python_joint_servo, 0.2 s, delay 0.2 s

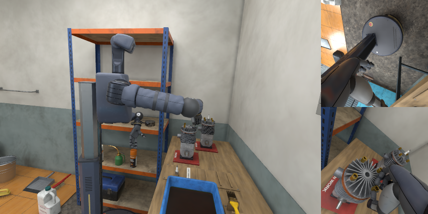R joints 81 18 -91 80 84 -49 -3, 580 57 255, 0 0 -100, 43 90 0, 8, tips 18 31 106, 18 63 108, 7 44 74, -10 39 64, -21 39 58. L joints -39 14 9 136 54 -102 136, 198 149 119, 26 -88 -40, 57 -20 80, 96, tips 15 12 123, 21 -106 124, 4 -106 125, -13 -107 122, -28 -104 102. Torso joints 827. Base. Camera 116 -969 602, 20 96 -18, 98 -19 5
right.servo_j([1.417, 0.310, -1.580, 1.389, 1.467, -0.847, -0.055])
right.gripper.move(0.008)
right.move_thumb(0.018, 0.031, 0.106)
right.move_index(0.018, 0.063, 0.108)
right.move_middle(0.007, 0.044, 0.074)
right.move_ring(-0.010, 0.039, 0.064)
right.move_little(-0.021, 0.039, 0.058)
left.servo_j([-0.673, 0.244, 0.159, 2.369, 0.937, -1.776, 2.371])
left.gripper.move(0.096)
left.move_thumb(0.015, 0.012, 0.123)
left.move_index(0.021, -0.106, 0.124)
left.move_middle(0.004, -0.106, 0.125)
left.move_ring(-0.013, -0.107, 0.122)
left.move_little(-0.028, -0.104, 0.102)
torso.move(0.827)
base.move(0.000, 0.000, 0.000)

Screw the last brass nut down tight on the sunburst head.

right.servo_j([1.341, 0.226, -1.423, 1.150, 1.768, -1.067, -0.778])
right.gripper.move(0.002)
right.move_thumb(0.018, 0.034, 0.105)
right.move_index(0.018, 0.057, 0.106)
right.move_ring(-0.010, 0.040, 0.065)
right.move_little(-0.021, 0.039, 0.059)
left.servo_j([-0.673, 0.244, 0.159, 2.371, 0.937, -1.777, 2.372])
